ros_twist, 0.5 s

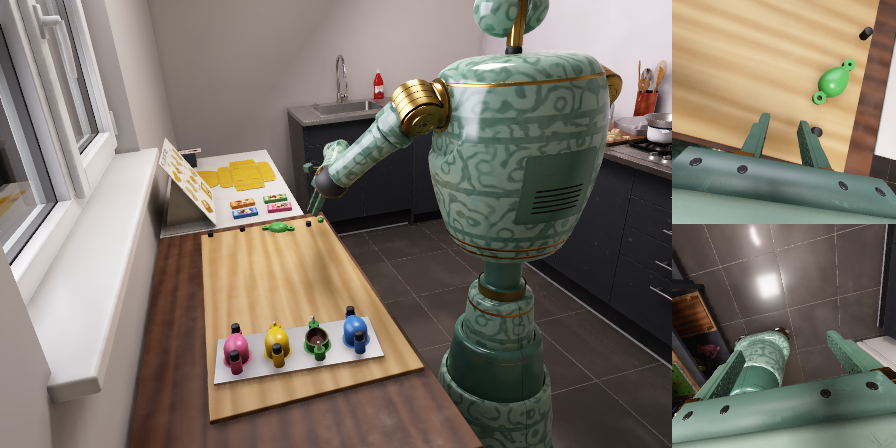R 435 -279 104, 0 0 -100, 0 -100 0, 110. L 466 421 95, -6 48 -88, 100 7 -2, 38. Base. Camera -986 705 695, 89 -22 -40, -27 -96 -6

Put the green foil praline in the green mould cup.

right_twist: {linear: {x: 0.000, y: 0.000, z: 0.000}, angular: {x: 0.00, y: 0.00, z: 0.00}}
right_gripper: {position: 0.110}
left_twist: {linear: {x: 0.156, y: -0.087, z: -0.034}, angular: {x: -0.01, y: 0.00, z: -0.58}}
left_gripper: {position: 0.038}
cmd_vel: {linear: {x: 0.000, y: 0.000}, angular: {z: 0.000}}
